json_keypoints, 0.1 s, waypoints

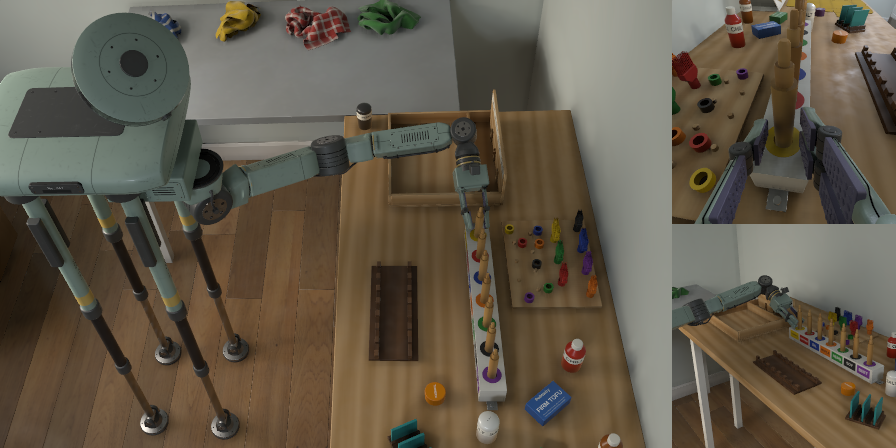R 920 6 85, 12 -87 -48, -99 -13 0, 32. Base. Camera 718 -1300 1680, -8 63 -77, 100 4 -7
{"arm": {"points": [906.1, 110.1, 143.6, 945.8, 9.5, 85.4, 894.3, 2.5, 85.5]}, "base": [0.0, 0.0, 0.000]}

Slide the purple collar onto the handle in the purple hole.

{"arm": {"points": [905.4, 122.8, 150.9, 945.6, 22.5, 92.6, 894.1, 15.7, 91.9]}, "base": [0.2, -0.1, 0.000]}
